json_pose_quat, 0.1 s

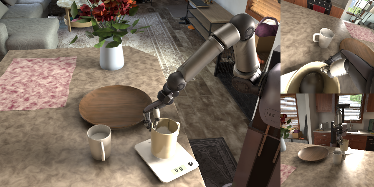R 492 -346 128, 35 31 -88, 27 -94 -23, 0, tips 13 31 104, 18 40 105, 7 42 104, -10 40 102. Camera 1137 114 789, -66 -53 -54, -63 78 1
{"arm": {"position": [0.492, -0.346, 0.128], "rotation": [0.139, -0.964, -0.111, -0.196], "gripper": 0.000, "thumb": [0.013, 0.031, 0.104], "index": [0.018, 0.040, 0.105], "middle": [0.007, 0.042, 0.104], "ring": [-0.010, 0.040, 0.102]}}

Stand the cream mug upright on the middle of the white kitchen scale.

{"arm": {"position": [0.491, -0.345, 0.126], "rotation": [0.143, -0.964, -0.111, -0.195], "thumb": [0.021, 0.069, 0.079], "index": [0.015, 0.017, 0.091], "middle": [0.004, 0.033, 0.098], "ring": [-0.009, 0.034, 0.099]}}
